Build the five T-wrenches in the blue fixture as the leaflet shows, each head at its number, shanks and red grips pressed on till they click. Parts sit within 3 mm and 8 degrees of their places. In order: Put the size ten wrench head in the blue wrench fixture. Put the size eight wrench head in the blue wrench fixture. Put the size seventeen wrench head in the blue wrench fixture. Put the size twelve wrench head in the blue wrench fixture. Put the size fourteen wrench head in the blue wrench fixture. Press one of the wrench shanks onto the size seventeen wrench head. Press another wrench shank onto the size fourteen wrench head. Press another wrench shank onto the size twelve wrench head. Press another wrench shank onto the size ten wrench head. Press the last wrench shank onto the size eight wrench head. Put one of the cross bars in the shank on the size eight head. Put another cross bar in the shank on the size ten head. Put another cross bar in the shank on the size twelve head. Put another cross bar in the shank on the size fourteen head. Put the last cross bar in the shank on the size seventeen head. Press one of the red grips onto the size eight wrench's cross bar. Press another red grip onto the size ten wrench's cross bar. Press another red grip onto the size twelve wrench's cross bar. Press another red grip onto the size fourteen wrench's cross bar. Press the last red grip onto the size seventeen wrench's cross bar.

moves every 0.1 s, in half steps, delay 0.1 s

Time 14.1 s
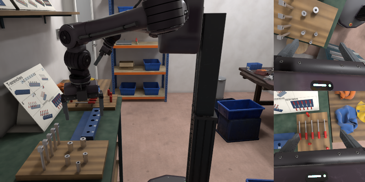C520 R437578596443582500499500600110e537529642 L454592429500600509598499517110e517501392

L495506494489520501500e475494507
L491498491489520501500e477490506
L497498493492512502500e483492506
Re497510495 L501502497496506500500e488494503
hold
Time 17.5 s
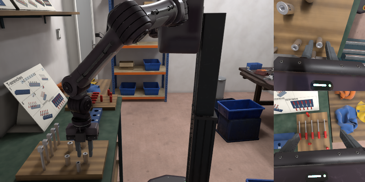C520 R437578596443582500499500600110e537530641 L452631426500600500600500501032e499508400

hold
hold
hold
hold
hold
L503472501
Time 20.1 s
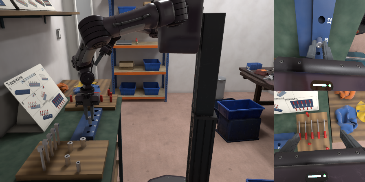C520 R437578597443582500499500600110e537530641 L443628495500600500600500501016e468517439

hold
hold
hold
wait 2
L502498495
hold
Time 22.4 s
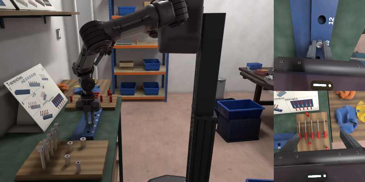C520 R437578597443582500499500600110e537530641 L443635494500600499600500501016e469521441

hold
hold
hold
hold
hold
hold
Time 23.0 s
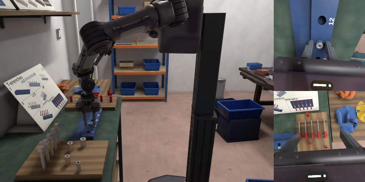C520 R437578597443582499499500600110e537530641 L443635495500600499600500501032e469521441

L502472495e496480495
L502446486500500500497
L504444456
L508458422
L510476401
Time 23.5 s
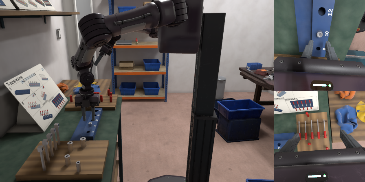C520 R437578597443582499499500600110e537530641 L444625485500600498600500501032e471514430

L508492393
L507500391e541480435
L508500393
L509498395
L511500394500500500500
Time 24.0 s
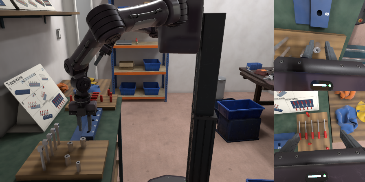C520 R437578596443582500499500600110e537530641 L446624455501600499600499501029e484509411

L508498393
L510498392501500502500
L510500392
L509500395e537488474
L508500408
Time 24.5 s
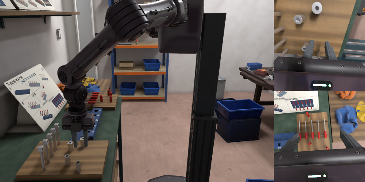C520 R437578596443582500499500600110e537530641 L448624425500600500600500501029e499506400

L505500425
L505506449500500500500
L504510474
L504506489
hold
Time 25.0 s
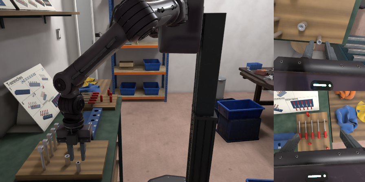C520 R437578596443582500499500600110e537530641 L449626413500600500600500501029e503506398

hold
hold
hold
L502498504
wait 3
L503512501
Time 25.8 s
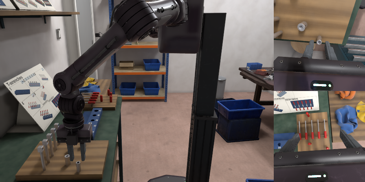C520 R437578596443582500499500600110e537530641 L449626413500600500600500501029e502506398

L502526499
L502526499
L502516499
L502506499500500500500
hold
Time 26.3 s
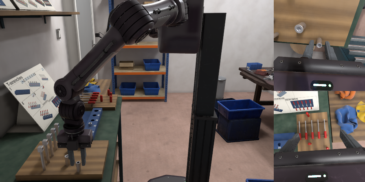C520 R437578596443582500499500600110e537530641 L449631413500600500600500501029e500508399

hold
L503498501500500500471
L501498502
hold
hold
hold
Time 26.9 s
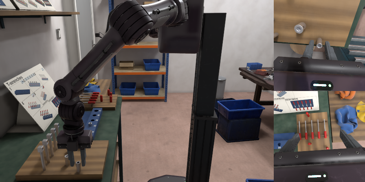C520 R437578596443582500499500600110e537530641 L449631413500600500600500501029e500508399

hold
hold
hold
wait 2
L503472501
L503446505
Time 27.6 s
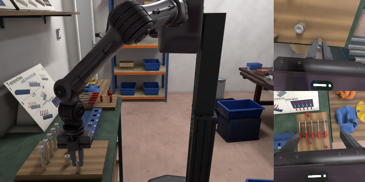C520 R437578596443582500499500600110e537530641 L449629413500600500600500501014e501507399

L502434523
L502434547
L497458574
L494486593e455496523
L494498602
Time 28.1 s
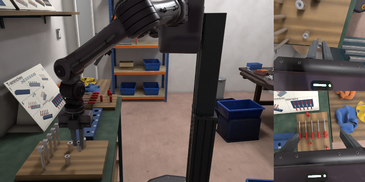C520 R438578596443582500499500600110e537530641 L448617428500600500600500501014e500504399

L492498603
L498498600
L498498600
L496498601
L498498600
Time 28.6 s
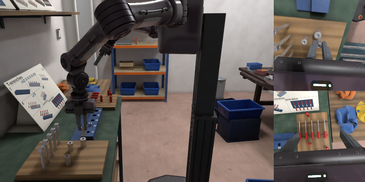C520 R437578596443582500499500600110e536531641 L445617456500600500600500501014e486506409

L495498599e443506563
L495504595
L496524577
L499544551
L500546524
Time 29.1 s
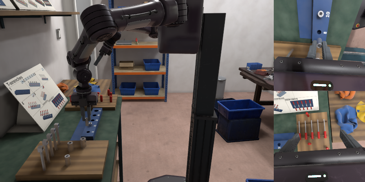C520 R437578597443582500499500600110e537530641 L444622479501600500600499501014e474511425

L500536504
L503524497
L503512497
L502504499
hold
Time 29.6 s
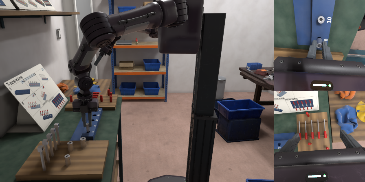C520 R437578596443582500499500600110e537530641 L443629480500600500600500501014e473515428

hold
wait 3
L501498497
hold
L501498497
hold
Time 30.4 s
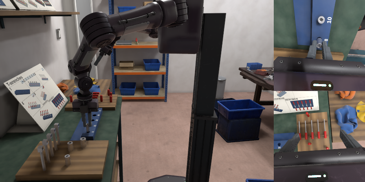C520 R437578597443582500499500600110e537530641 L443629480500600500600500501014e473515427

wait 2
L504502498498500501500
L503506501
L503510501
L502510499
L502506499
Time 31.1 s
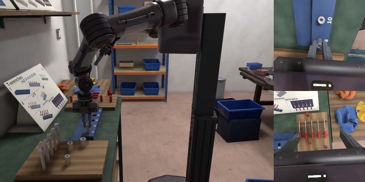C520 R437578597443582500499500600110e537530641 L443631480500600499600500501014e473516429

L502502499
hold
hold
L502508499
L502520499
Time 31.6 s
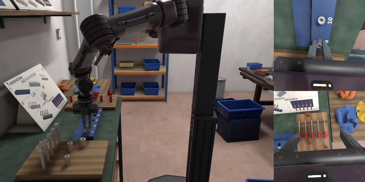C520 R437578597443582500499500600110e537530641 L443632480500600499600500501014e473517429

L504520498
L504512498500500500516
L502506499
hold
hold
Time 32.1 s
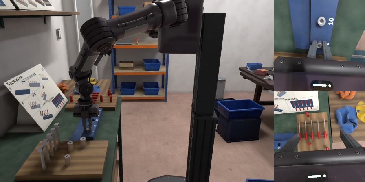C520 R437578597443582500499500600110e537530641 L443635480500600499600500501014e472518430

hold
hold
L502498499
hold
hold
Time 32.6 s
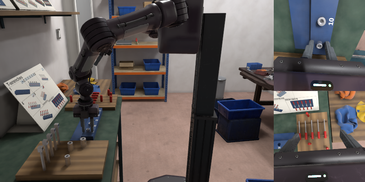C520 R437578597443582500499500600110e537530641 L444636480500600499600500501030e472519430

hold
L501474497
L502452490500500500509e500470487
L502446466
L504454437
L505472416
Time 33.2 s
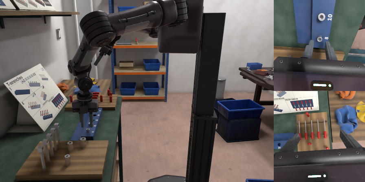C520 R437578597443582499499500600110e537530641 L443626475500600499600500501036e476511422

L507492409
L506502418502500499500
L505504434
L502506457
L502508479
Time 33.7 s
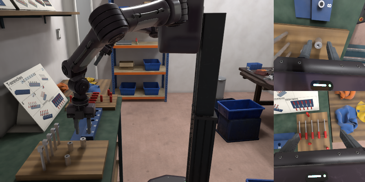C520 R437578596443582500499500600110e537530641 L444625453500600500600500501039e485509411

L503506492
hold
hold
hold
L501512502
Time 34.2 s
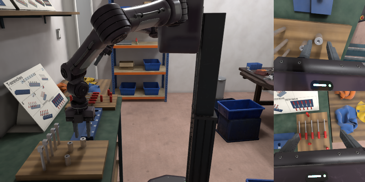C520 R437578596443582500499500600110e537530641 L445626452500600500600500501039e485509410

L499526503
L499526503e487508515
L500516500501500502500e490506511
L500506500e493500508
Le497502503
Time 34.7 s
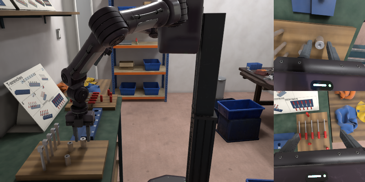C520 R437578596443582500499500600110e537530641 L444631452500600500600500501039e483511413

hold
L504498500500500500461
hold
hold
hold
hold
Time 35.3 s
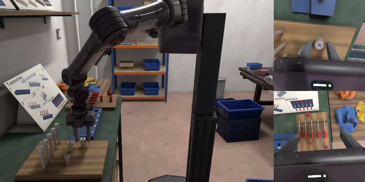C520 R437578596443582500499500600110e537530641 L444631452500600500600500501032e484511412

hold
hold
hold
L502470499
L503442505
L503432530500498500500
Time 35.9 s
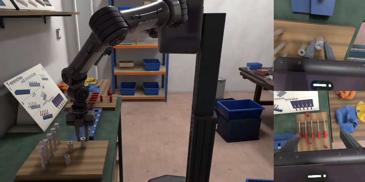C520 R437578596443582500499500600110e537530641 L444627452500600500600500501024e485509410

L503438558
L500462586e458490543
L499486604
L502498609
L502498609
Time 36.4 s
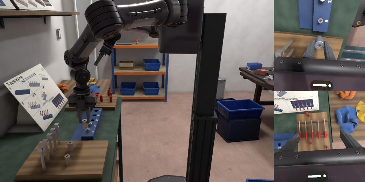C520 R437578597443582500499500600110e537530641 L444617473500600500600500502024e476508421

L503498607
L502498605
L503498607500502500500e464512594
L501496607e469510600
L501498607e478514600
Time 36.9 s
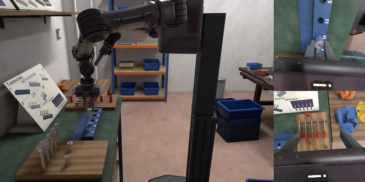C520 R437578597443582500499500600110e537530641 L443617503500600500600500501024e465512445

L503500607e486514599
L502498605
L502500600
L503518587
L502536567
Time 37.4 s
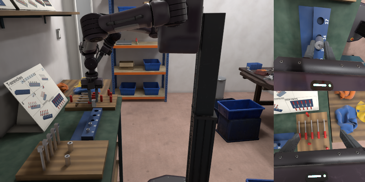C520 R437578597443582500499500600110e537530641 L443618533500600500600500501024e464517472

L501544535
L501542506
L502528495
L502514495
hold
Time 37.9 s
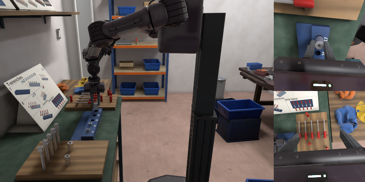C520 R437578597443582500499500600110e537530641 L443628540500600500600500501024e467523479

hold
hold
L501500497
L501504497497500499500
L501510497
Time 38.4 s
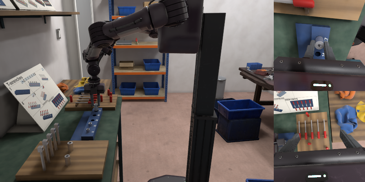C520 R437578597443582499499500600110e537530641 L443629540500600500600500501024e467523481

L502510499
L504506498
hold
hold
L502510499
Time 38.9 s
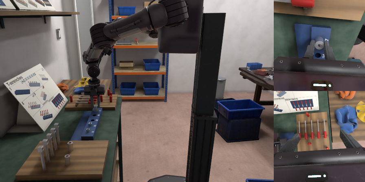C520 R437578597443582499499500600110e537530641 L443631540501600498600499501024e468524482

L502520499
L504518498
L502510499501500502515
L502504499
hold
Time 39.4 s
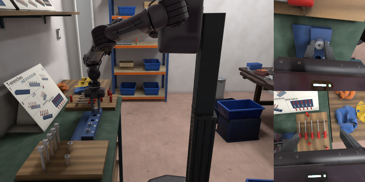C520 R437578597443582499499500600110e537530641 L443635540500600498600500501024e469527483

hold
hold
hold
hold
hold
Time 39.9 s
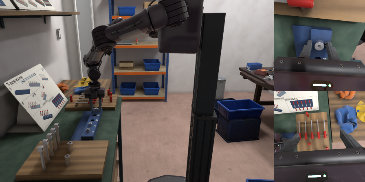C520 R437578597443582499499500600110e537530641 L443636540500600499600500501039e469527483

L502498495
hold
hold
L503498497
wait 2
L502470495
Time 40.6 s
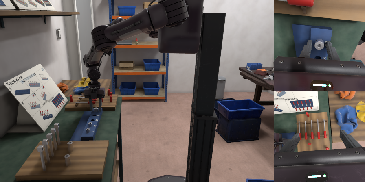C520 R437578597443582499499500600110e537530641 L443636539500600499600500501039e469527483

L500444487500500500495e482466480
L497444455e477460449
L498458419e478468420
L495476399e486476407
L495492392e496484409
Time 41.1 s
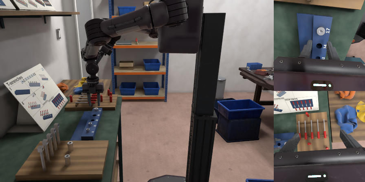C520 R437578597443582499499500600110e537530641 L442624528500600499600500501036e464518464

L496500390501500497500e503488411
L496500392e509486414
L495498394500500500500
L496498392
L496500392
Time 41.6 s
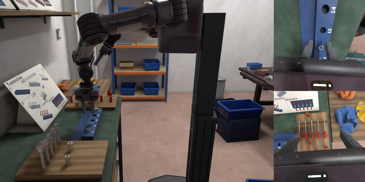C520 R437578597443582499499500600110e537530641 L440624498500600499600500501034e468514439

L495500392
L495498392e528482436
L496498392e532480439
L496498392e535484442
L495500394501500502500
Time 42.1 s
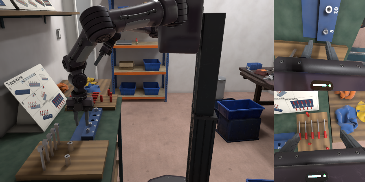C520 R437578597443582500499500600110e537530641 L439624467501600499600499501034e477509420

L495500394
L496498392
L495498392
L496498396
L497500407e520490482
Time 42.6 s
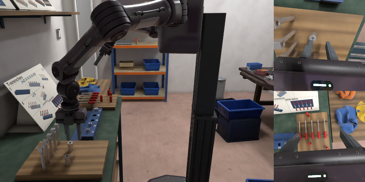C520 R437578596443582500499500600110e537530641 L437624438500600500600500501034e489507407

L497502422
L497506451
L501510473
L501506488
hold
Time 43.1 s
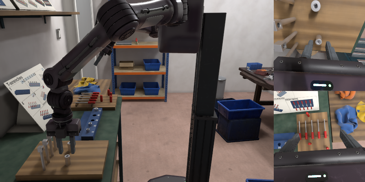C520 R437578596443582500499500600110e537530641 L436626422500600500600500501034e491507405

hold
hold
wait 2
L503498505
hold
L503498505
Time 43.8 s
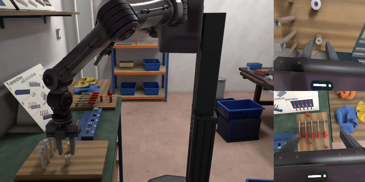C520 R437578596443582500499500600110e537530641 L436626423500600500600500501034e491507405

hold
L503498501
hold
L502508499
L500522500502500499500
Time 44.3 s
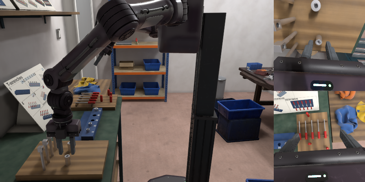C520 R437578596443582500499500600110e537530641 L436627423500600500600500501034e490507406

L500526500
L500518500
L502508499
L503502501
hold
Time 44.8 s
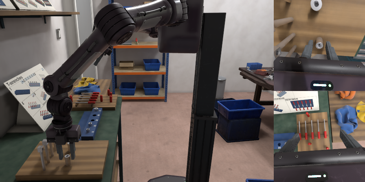C520 R437578596443582500499500600110e537530641 L436632423500600500600500501034e488510408

L503498501500500500466
hold
hold
hold
hold
hold
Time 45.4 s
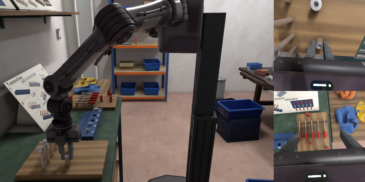C520 R437578596443582500499500600110e537530641 L436632423500600501600500501019e488510408

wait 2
L502470499
L503440505
L505430531
L510438559500498500500
L509462586
